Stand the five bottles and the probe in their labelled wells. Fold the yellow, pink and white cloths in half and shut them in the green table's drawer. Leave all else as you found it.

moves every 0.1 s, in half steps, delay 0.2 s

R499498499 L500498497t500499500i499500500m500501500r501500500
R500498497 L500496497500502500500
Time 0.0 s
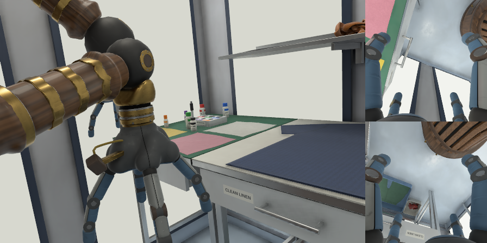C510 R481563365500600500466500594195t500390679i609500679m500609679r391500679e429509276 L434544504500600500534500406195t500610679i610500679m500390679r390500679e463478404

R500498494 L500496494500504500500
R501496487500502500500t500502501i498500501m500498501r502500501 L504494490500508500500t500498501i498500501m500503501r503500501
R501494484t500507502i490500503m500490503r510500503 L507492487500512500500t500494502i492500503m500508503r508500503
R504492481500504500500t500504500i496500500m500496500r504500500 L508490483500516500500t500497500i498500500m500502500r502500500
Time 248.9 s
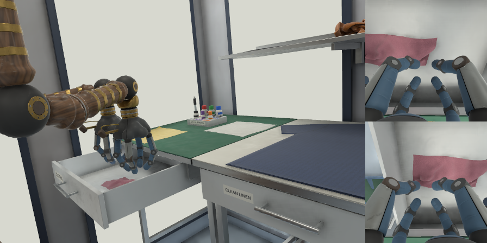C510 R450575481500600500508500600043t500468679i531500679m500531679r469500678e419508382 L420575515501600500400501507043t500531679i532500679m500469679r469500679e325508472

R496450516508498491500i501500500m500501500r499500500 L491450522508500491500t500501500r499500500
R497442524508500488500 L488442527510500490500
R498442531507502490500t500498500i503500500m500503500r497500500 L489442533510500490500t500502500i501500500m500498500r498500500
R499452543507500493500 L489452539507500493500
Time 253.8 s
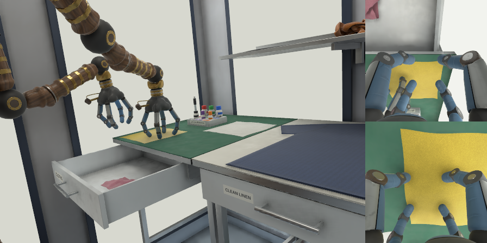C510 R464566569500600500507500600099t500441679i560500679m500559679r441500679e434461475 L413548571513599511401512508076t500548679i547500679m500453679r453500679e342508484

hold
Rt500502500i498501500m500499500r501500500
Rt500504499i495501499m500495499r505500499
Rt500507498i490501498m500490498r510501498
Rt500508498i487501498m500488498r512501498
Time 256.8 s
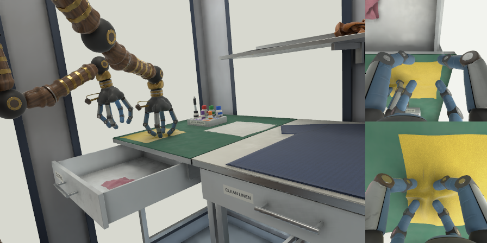C510 R464566569500600500507500600047t500464676i530500674m500530674r470500674e435461475 L413548571513599511401512508076t500548679i547500679m500453679r453500679e342508485

Rt500492505i516500508m500516508r484500508
Rm500513505r487500505
Rt500500501i502500501m500502501r498500501
Rt500502499i497500499m500496499r503500499
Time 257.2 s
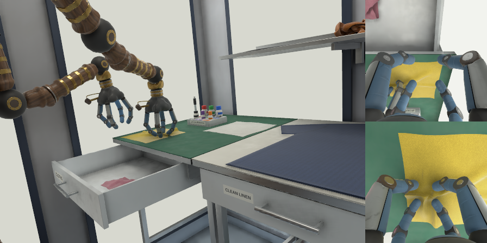C510 R464566570500600500507500600056t500461678i537500678m500537678r463500678e435461475 L413548571513599511401512508076t500548679i547500679m500453679r453500679e342508484

Rt500505498i493500497m500491497r508500497
Rt500507497i490500496m500489496r511500496
Rt500507497i490500496m500490496r510500496
Rt500511496i485500494m500486494r515500494
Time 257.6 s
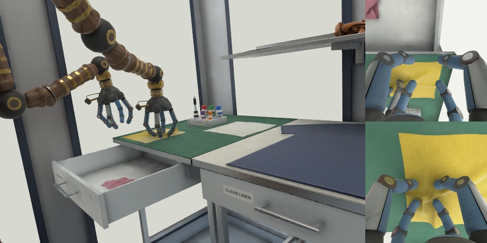C510 R464566569500600500507500600049t500464677i533500676m500533677r467500676e435461475 L413548571513599511401512508076t500548679i547500679m500453679r453500679e342508485

Rt500512495i484500492m500484492r516500492
Rt500511495i486500493m500485493r515500493
Rt500492506i513500508m500513508r486500508
Rt500489506i514500509m500514509r486500509
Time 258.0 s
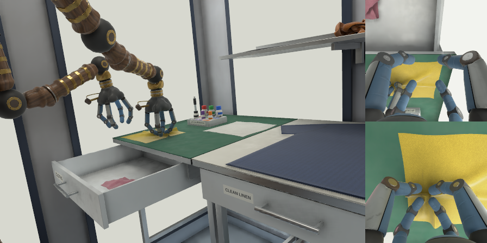C510 R464566569500600500507500600019t500478672i516500669m500516669r484500669e435461475 L413548571513599511401512508076t500548679i547500679m500453679r453500679e342508484

Rt500496503i506500505m500506505r494500505
Rt500497502i506500503m500506503r494500503
Rt500502500i497500499m500497499r503500499
Rt500508497i489500495m500489495r511500495
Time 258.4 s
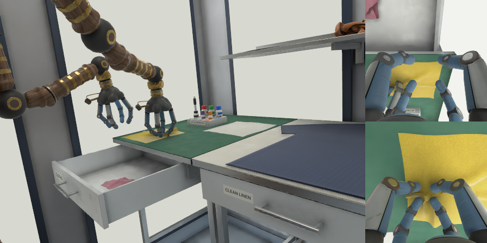C510 R464566569500600500507500600035t500471677i525500676m500525677r475500676e435461475 L413548571513599511401512508076t500548679i547500679m500453679r453500679e342508484

Rt500513494i481500490m500481490r519500490
Rt500513494i482500491m500482491r518500491
Rt500507497i490500496m500490496r509500496
Rt500489506i515500509m500514509r485500509
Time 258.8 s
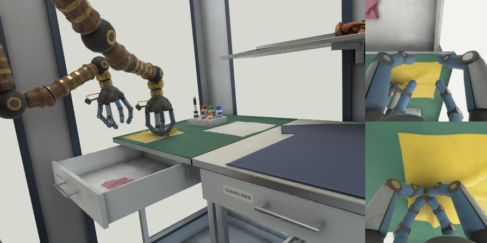C510 R464566569500600500507500600008t500483672i511500669m500511669r489500669e435461475 L413548571513599511401512508076t500548679i547500679m500453679r453500679e342508484

Rt500494504i508501506m500507505r493501505
Rt500501501i499501500m500497499r502501500
Rt500506498i492500496r509500496
Rt500496503i507500504m500507504r493500504
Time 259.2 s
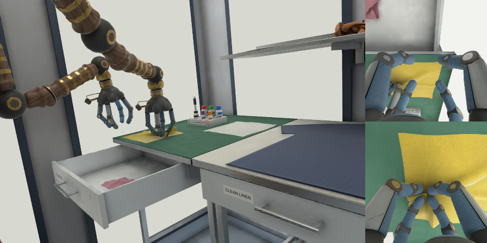C510 R464566569500600500507500600018t500479676i517500675m500517675r483500674e435461475 L413548571513599511401512508076t500548679i547500679m500453679r453500679e342508484

Rt500494503i508500505m500508505r492500505
Rt500499501i501500502m500501502r498501502
Rt500507497i491500496m500491496r509500496
Rt500513494i482500490m500482490r518500490
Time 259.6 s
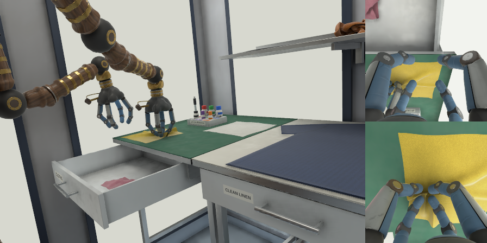C510 R464566569500600500507500600023t500477677i520500677m500519677r480500677e435461475 L413548571513599511401512508076t500548679i547500679m500453679r453500679e342508484

Rt500512494i484500490m500484490r517500490
Rt500506497i489501494m500489494r511501494
Rt500507497i488502493m500488493r512501493
Rt500508496i487503492m500486492r514500492
